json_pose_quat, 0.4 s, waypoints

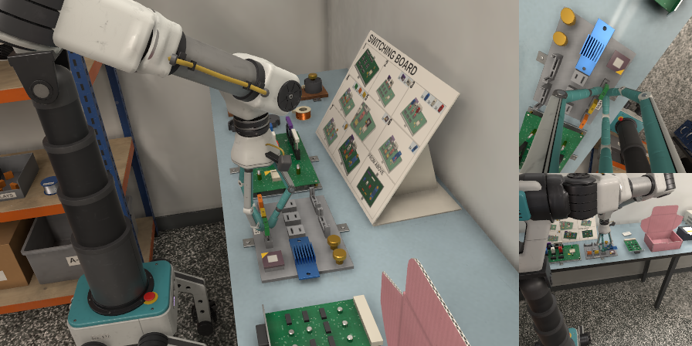R 428 -362 43, 0 0 -100, -100 -1 0, 4, tips 0 -12 199, 4 4 198, -6 4 198. Base. Camera 388 -1090 616, 5 84 -53, 99 -12 -9
{"arm": {"position": [0.428, -0.362, 0.043], "rotation": [0.000, -0.712, 0.702, -0.002], "gripper": 0.004, "thumb": [0.000, -0.012, 0.199], "index": [0.004, 0.004, 0.198], "middle": [-0.006, 0.004, 0.198]}, "base": [0.000, 0.000, 0.000]}

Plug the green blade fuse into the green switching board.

{"arm": {"position": [0.428, -0.311, 0.083], "gripper": 0.007, "thumb": [0.000, 0.006, 0.193], "index": [-0.012, -0.007, 0.189], "middle": [0.010, -0.006, 0.190]}, "base": [0.000, 0.000, 0.001]}
